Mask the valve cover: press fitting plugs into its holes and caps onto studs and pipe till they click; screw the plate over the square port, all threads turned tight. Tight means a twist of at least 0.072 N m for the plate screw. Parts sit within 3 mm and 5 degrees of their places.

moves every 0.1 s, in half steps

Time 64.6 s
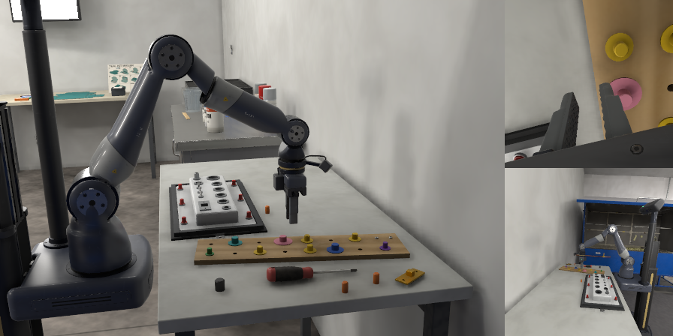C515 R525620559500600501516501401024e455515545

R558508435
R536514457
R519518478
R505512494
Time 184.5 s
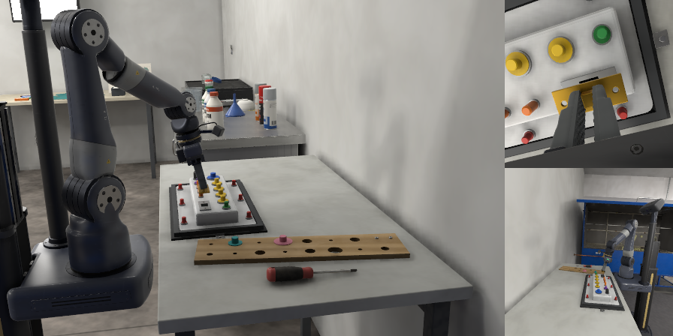C515 R464606593522597504517500401011e408501537

R501510498
R501520498
R500532500
R500540500
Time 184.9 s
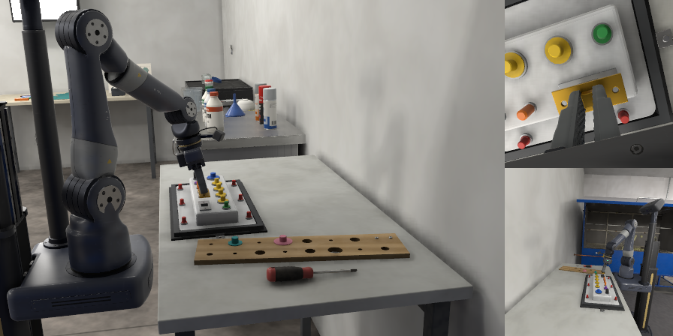C515 R465610593522597504516500401011e410501540

R498536499
R499524497
R501516498
R501510498
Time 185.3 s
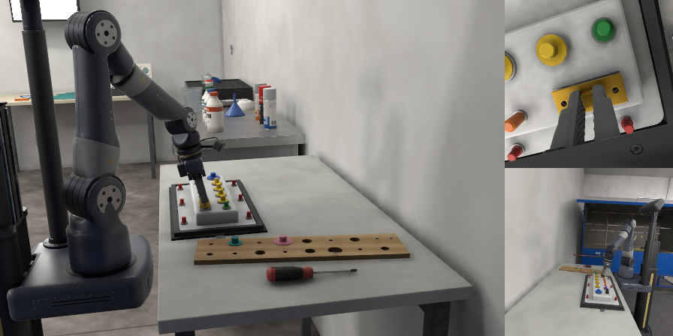C515 R464616593522597504517500401011e413501544

R498506499
hold
hold
hold
R501498498
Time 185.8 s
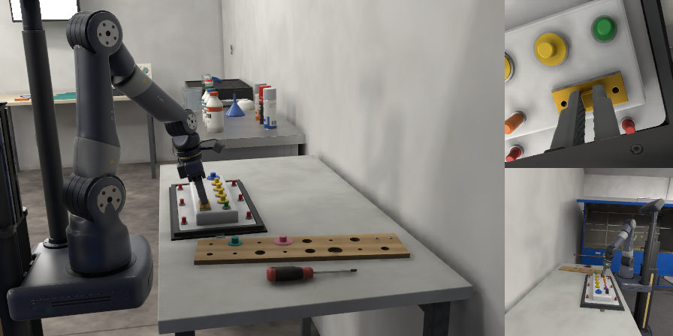C515 R464618594522597504517500401011e414501544

R501498498500500500511
hold
hold
hold
R501498498
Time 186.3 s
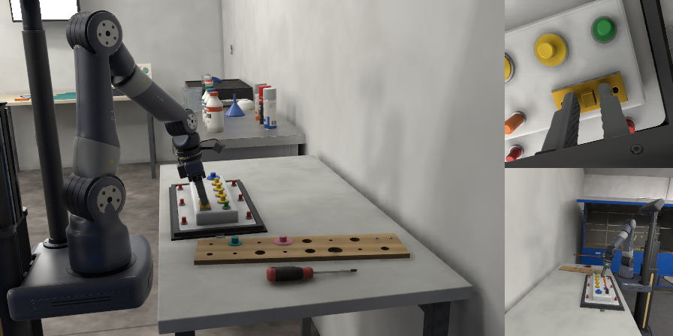C515 R464617594522597504517500401022e414501544

R501486498
R504474497
R530468488
R561470478
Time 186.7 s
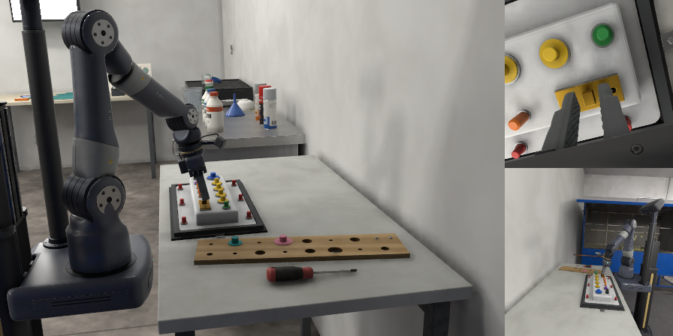C515 R467613593522597504517500401022e412501542

R586484468499500502500
R599500465
R607508463
R604510463500500500500
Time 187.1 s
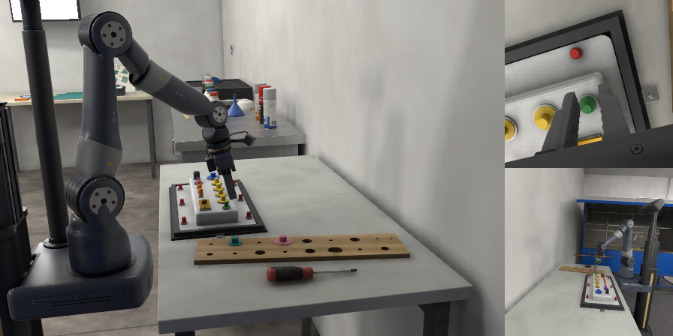C515 R487612586521598504517500401022e421502545

R605510462
R605510462500500500500
R604510463
R604510463500500500500
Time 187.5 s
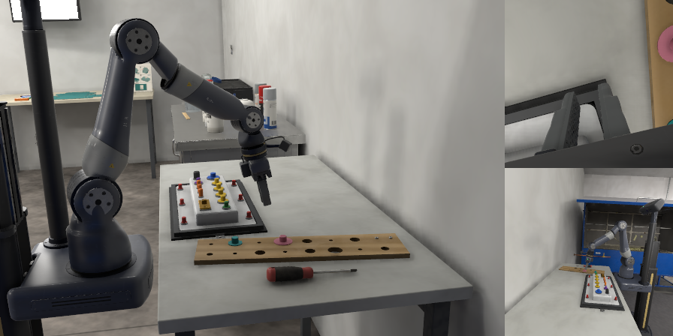C515 R510614578520598504517500401022e436507548

R604508463
R604508463499502502500
R604510463
R604510463
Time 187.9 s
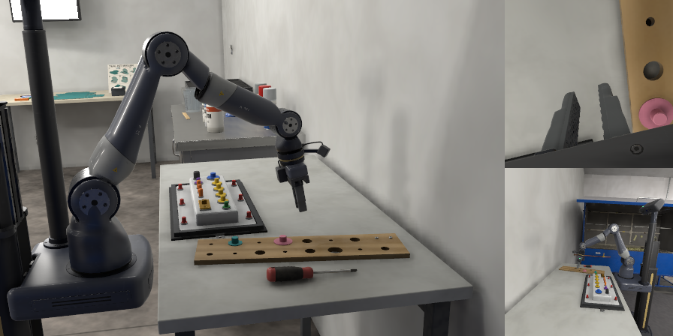C515 R533616570518598503516500401022e453515548

R604508463
R604508463500500500500
R602510463
R604510463
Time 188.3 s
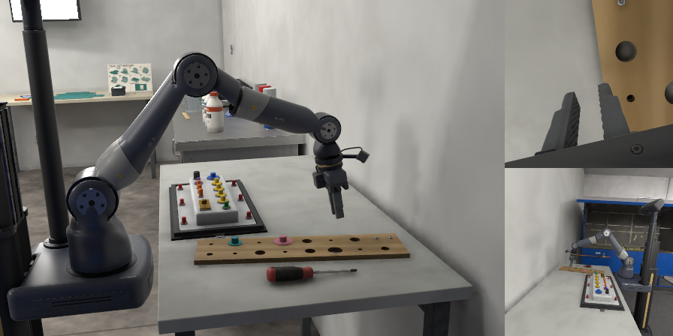C515 R553618564518598503516500401022e470527547

R604508463500500500500
R601508464
R593510467
R583512471
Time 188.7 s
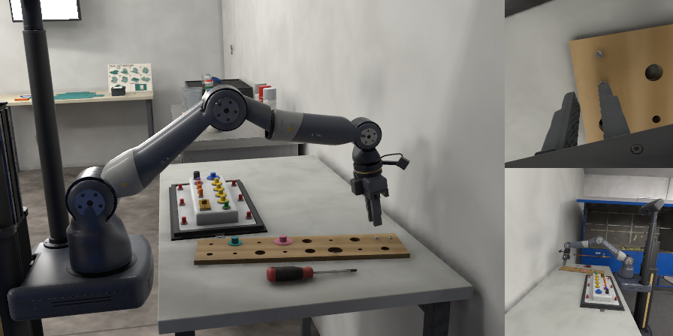C515 R575620556517599503516500401022e486547544

R556516480
R529518490
R511510496
R501504498500500500500
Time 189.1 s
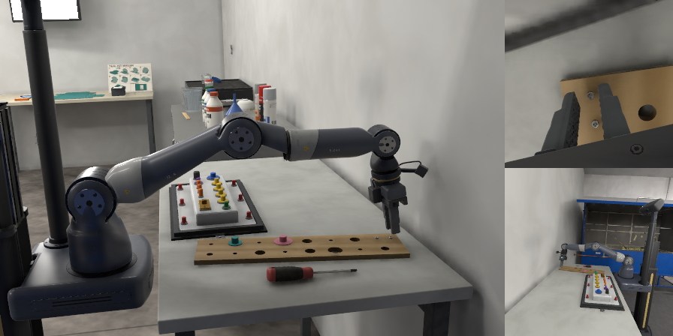C515 R586624553517598503516500401022e492560543

hold
hold
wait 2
R498496499
hold
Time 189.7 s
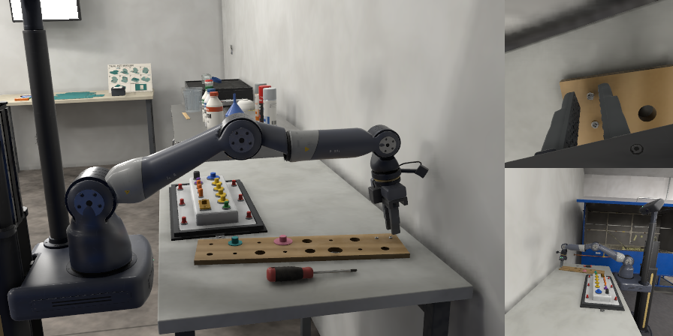C515 R586624553517599503516500401022e492561543

hold
hold
R496508500
R496518500
R496520500
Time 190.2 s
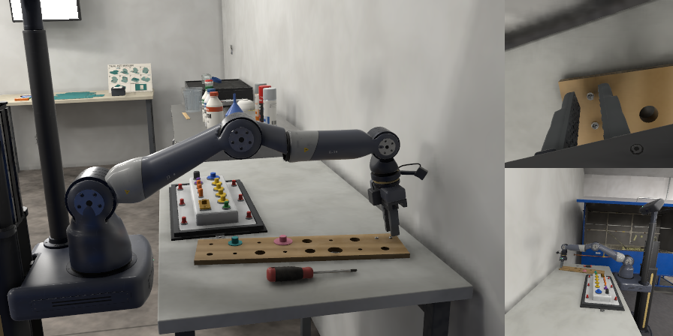C515 R586626553517599503516500401022e492560543

R497520501
hold
R498502499
R498500499500500500478
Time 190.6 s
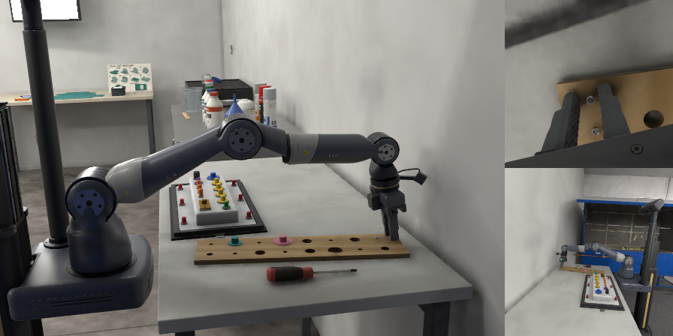C515 R586629553517599503516500401022e492561543

hold
hold
R498500499
hold
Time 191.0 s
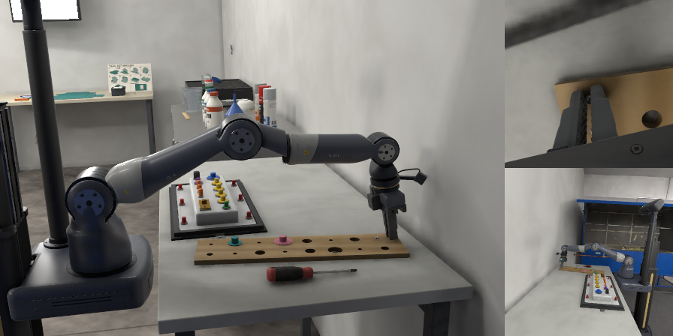C515 R586629553517599503516500401007e492561543

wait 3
R498488499
R496472500
R475452506
R449444513
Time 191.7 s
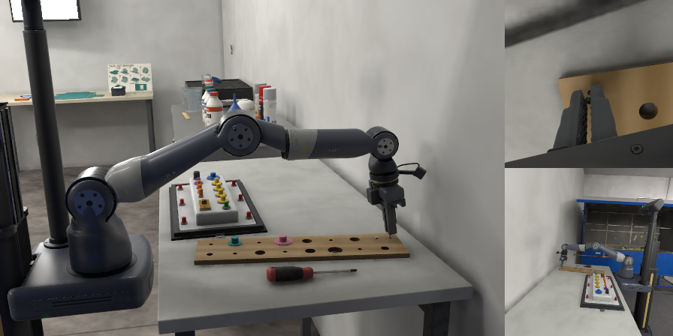C515 R584624553517599503516500401007e490556543

R423454523
R403472527
R393482529
R390488529
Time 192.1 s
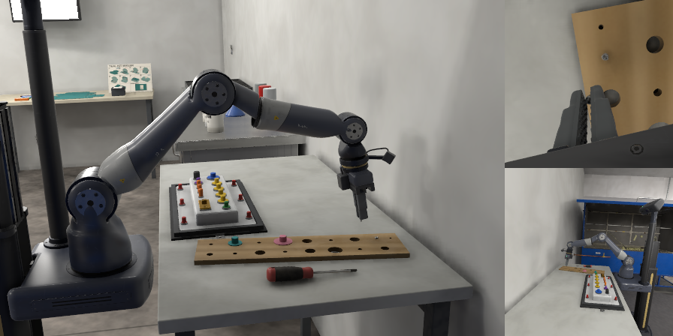C515 R565617559518598503516500401007e475532545

R392490530
R392490530
R392490530
R390488529
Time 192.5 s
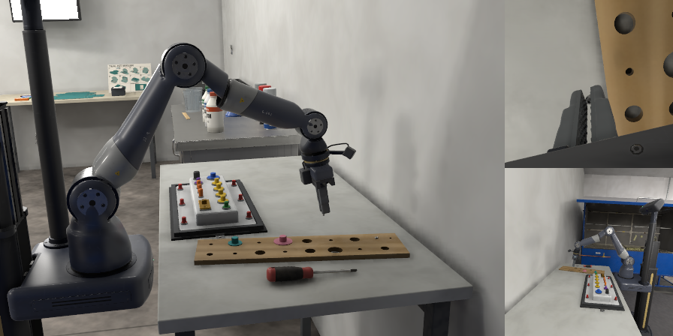C515 R542615565518598503516500401007e459518547

R390488529
R392488530
R395488529
R396488528
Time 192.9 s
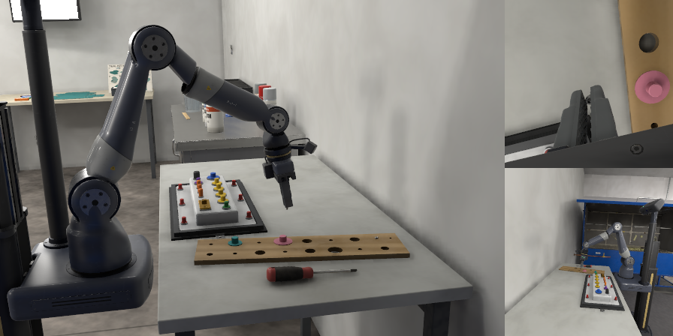C515 R522613571518598503516500401007e442509547

R395490529
R395490529500500500500
R393488529
R395488529
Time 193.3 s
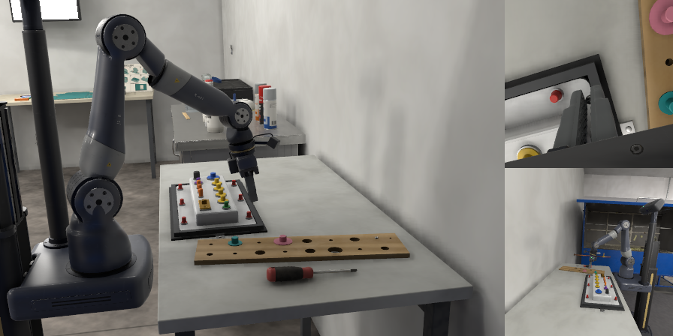C515 R496611578518598503516500401007e425503545

R394490531499500502500
R398490528
R405494527
R415500524
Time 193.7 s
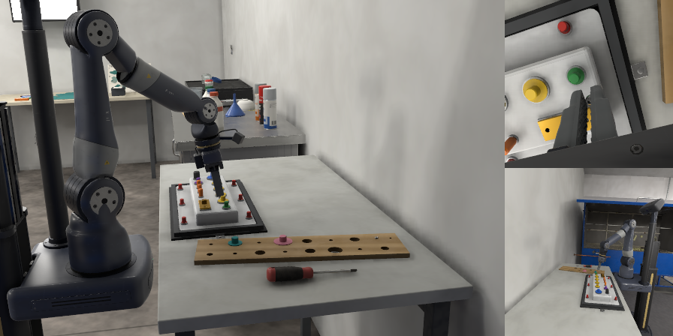C515 R474609585518598503516500401007e412501540

R444508515
R472514507
R492512503
hold
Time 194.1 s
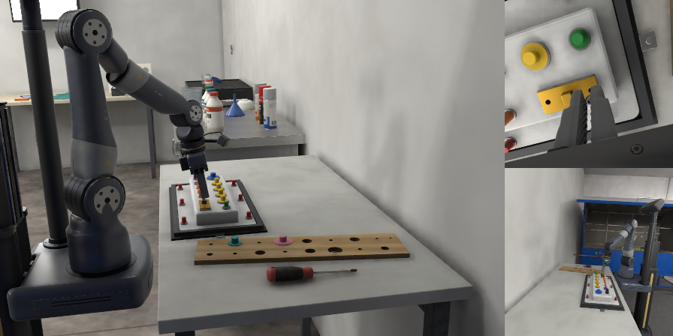C515 R466611587517598503516500401007e410501539

hold
R501498498
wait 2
R501500498
R503502499
hold
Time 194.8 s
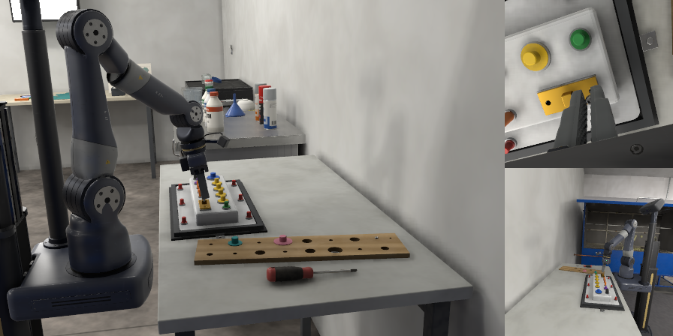C515 R466612587517598503516500401007e410501539

hold
hold
R499508497
R500518496
R502520496
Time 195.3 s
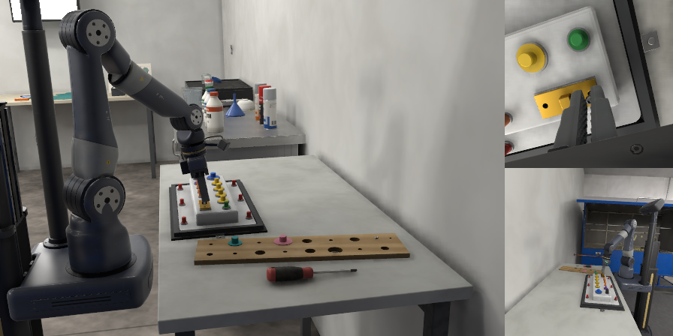C515 R466614587517598503516500401007e411501540

R501516498
R499512497
R498510499
hold
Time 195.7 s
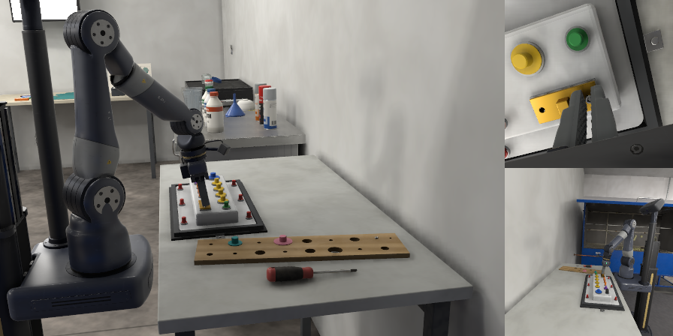C515 R466617587517599503516500401008e413501542

R501502498
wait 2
R501498498500500500510
R501498498500500500505
hold
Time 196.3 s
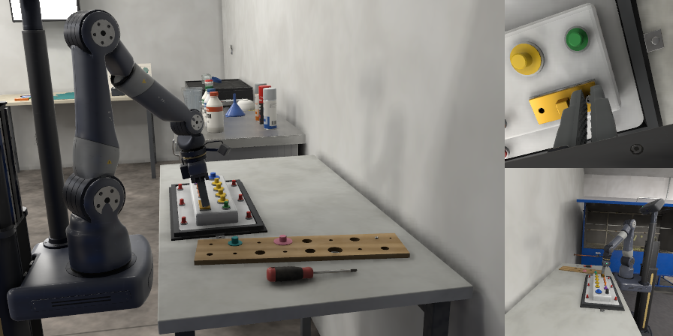C515 R466617587517599503516500401007e413501542

hold
hold
hold
hold
hold
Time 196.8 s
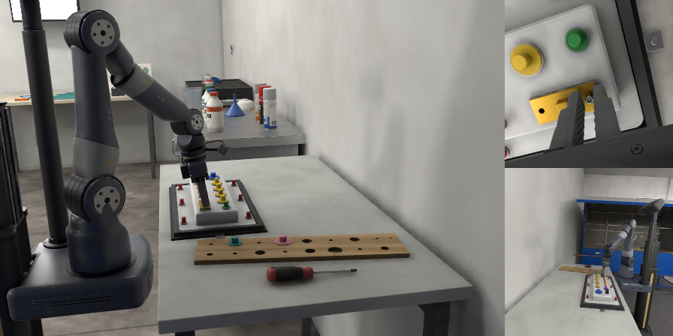C515 R466617587517599503516500401012e413501542

R501500498499500502500
R498500499499500506500
R496502498498500513500
R496502498498500519500
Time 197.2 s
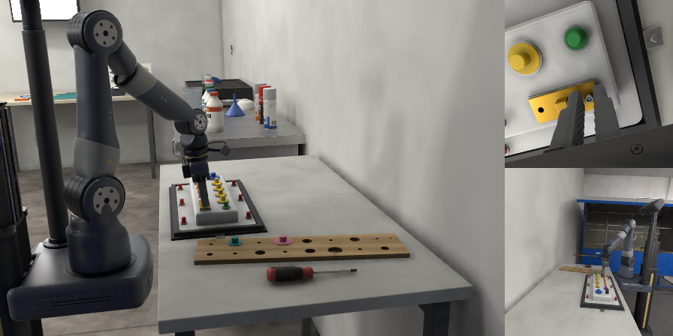C515 R466617587512599502516500401012e414501543

R496502498497500521500
R496502498498500517500
R498500499499492511500
R499500497498480504500
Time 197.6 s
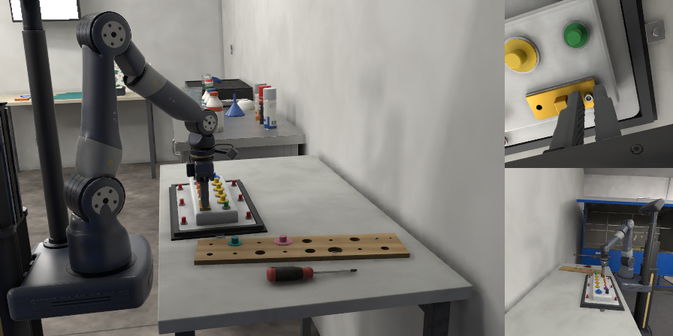C515 R465617587500600500520500402012e418502546

R498500499500470500500
R498500499500466500500
R501498498500466500500
R501498498500466500500
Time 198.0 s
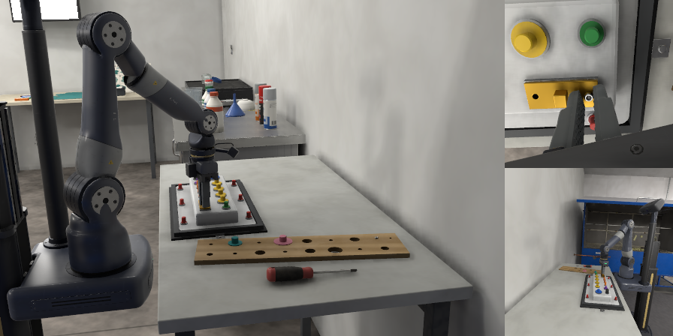C515 R465617587500600500541500409012e419502546

R501498498502450501500
R500500500502424501500
R500500500500406500500
R499500497501398498500
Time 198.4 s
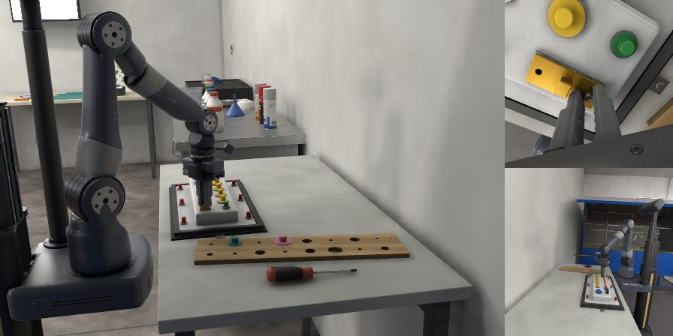C515 R465617587500600500586500449012e419502546

R499500497502398501500
R501498498502398501500
R500498500500398500500
R501500498500396500500
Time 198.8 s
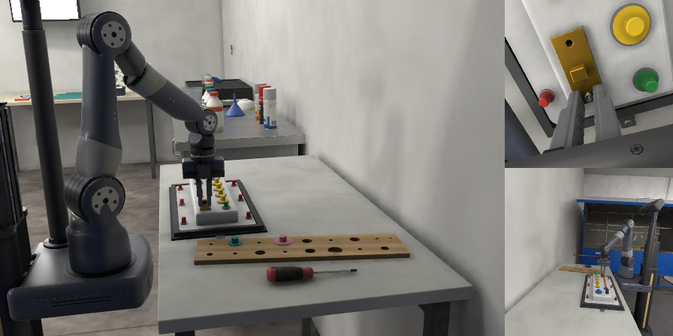C515 R465617587500600500597500523012e418502546

R501500498500396500500
R501500498502396501500
R498498499502398501500
R498500499502398501500
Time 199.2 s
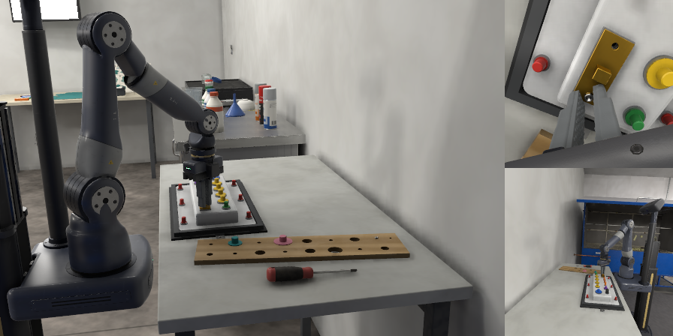C515 R465617587500600500554500584012e419502546

R498500499500398500500
R501500498501396498500
R501498498502412501500
R499498497502440501500
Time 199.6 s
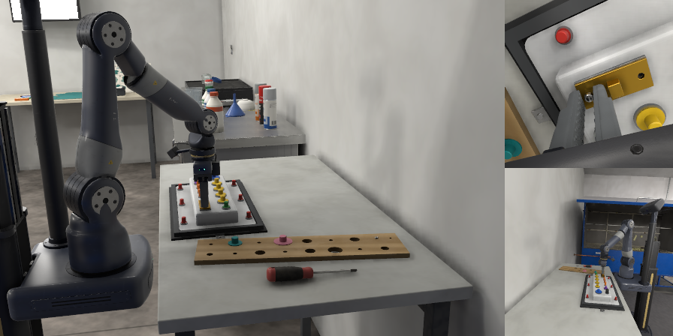C515 R465617587500600500494500600012e419502546

R501500498500460500500
R501500498500466500500
R500500500500466500500
R498498499500466500500
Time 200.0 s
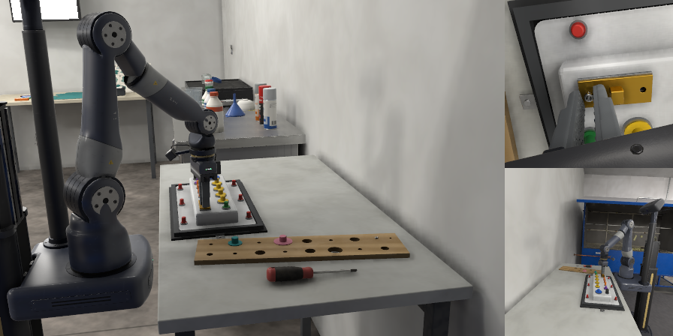C515 R465618587500600500465500594012e419502546

R498498499500474500500
hold
R501500498
hold
hold
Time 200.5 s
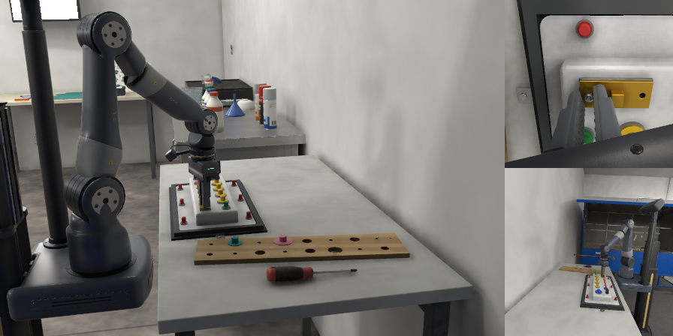C515 R465617587500600500455500589012e419502546

R501500498502500501488
hold
hold
hold
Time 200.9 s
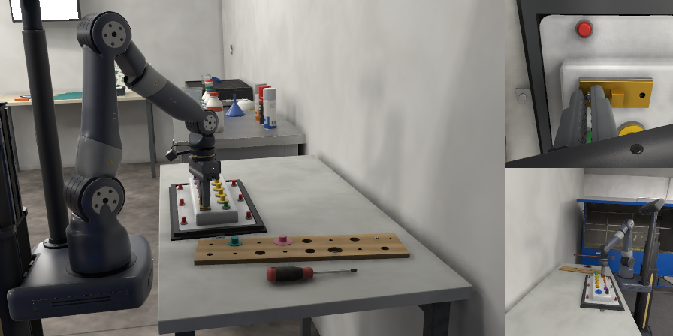C515 R465617587500600500455500589008e419502546

R499498497498524499500
R499500497498568499500
R499500497498600499500
R499500497500610500500
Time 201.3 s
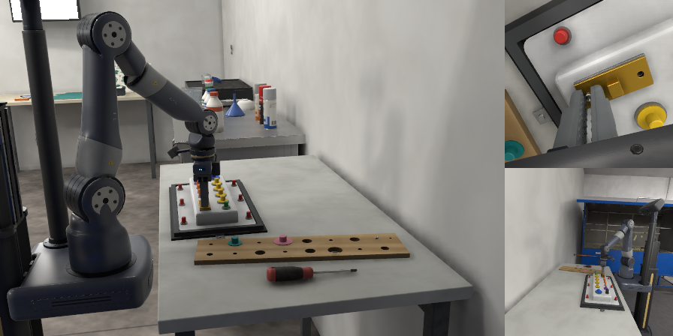C515 R465617587500600500496500600008e419502546

R498500499500612500500
R498500499498610499500
R498500499498610499500
R499500497500610500500
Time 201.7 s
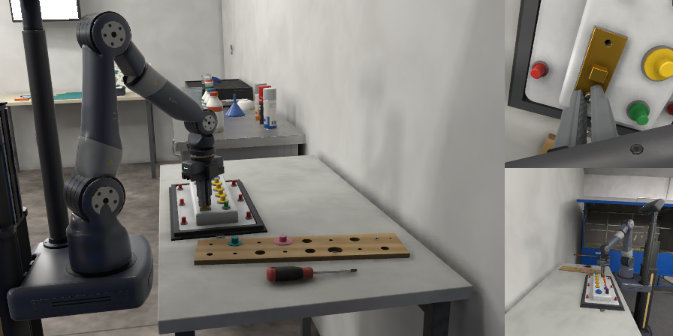C515 R465618587501600500578499562008e418502546

R499500497500610500500
R499500497499610502500
R498500499499612502500
R498500499500610500500
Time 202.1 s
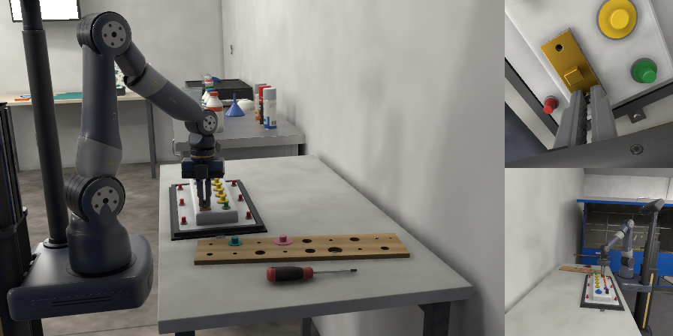C515 R465618587500600500600500495008e418502546

R498500499500612500500
R499500497500612500500
R499500497500612500500
R499500497499612502500
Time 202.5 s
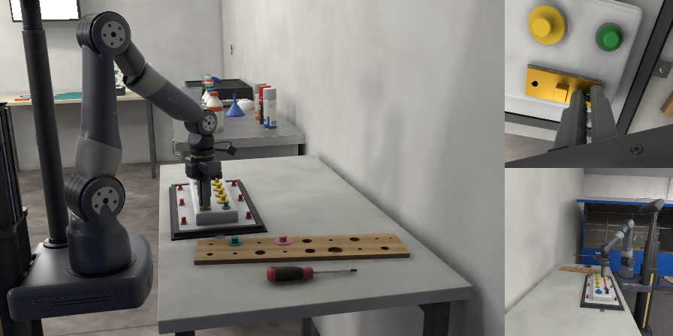C515 R465618587501600501556500417008e418502545

R499500497499612502500
R499500497498612499500
R499500497498610499500
R499500497500610500500
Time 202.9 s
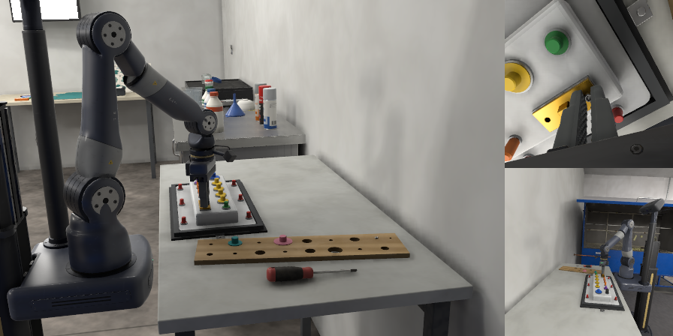C515 R465618587501600500487500401008e418502546

R499500497500610500500
R499500497500610500500
R499500497499594502500
R499500497499566502500
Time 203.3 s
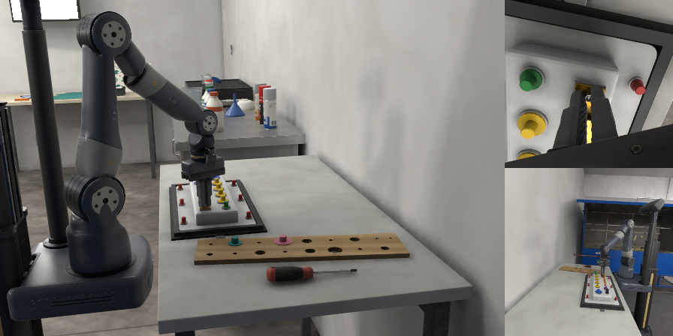C515 R465618587500600501417500444008e418502546

R499500497498544499500
R499500497498536499500
R499500497500536500500
R499500497500538500500
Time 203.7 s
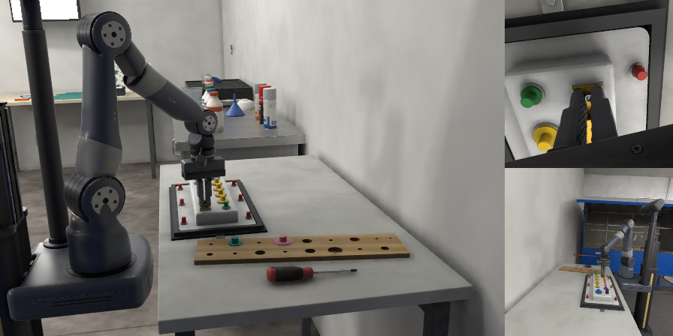C515 R465618587500600500406500466008e418502546

R499500497500554500500
R499500497499582502500
R499500497499602502500
R499500497498610499500
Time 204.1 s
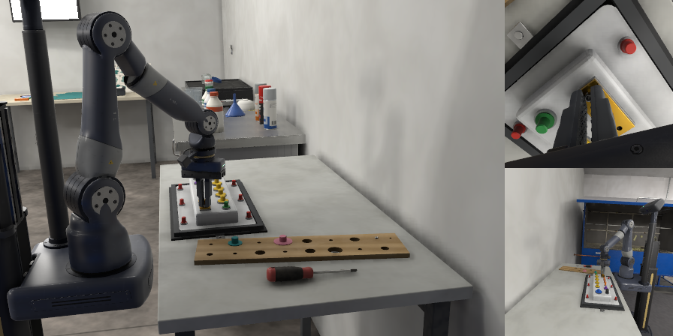C515 R465618587500600501405500531008e419502546

R499500497498586499500
R499500497500544500500
hold
hold
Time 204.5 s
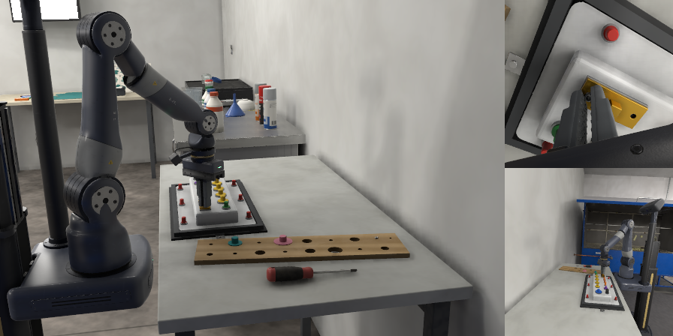C515 R465618587500600501418500558008e418502546

R499500497499498502510
R499500497499498502505
R500500500500500500500
hold
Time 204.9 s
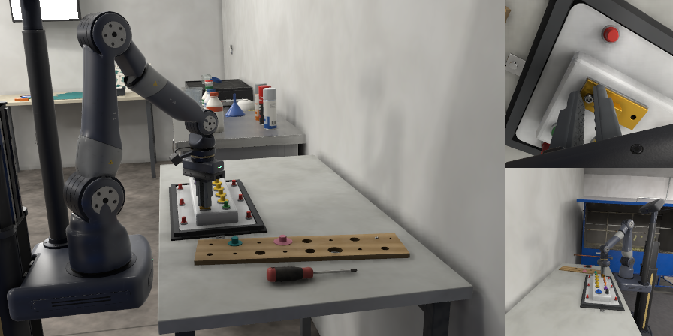C515 R465618587500600500418500558013e419502546

R500498500500492500500
R501498498500454500500
R501500498501412498500
R501500498501394498500
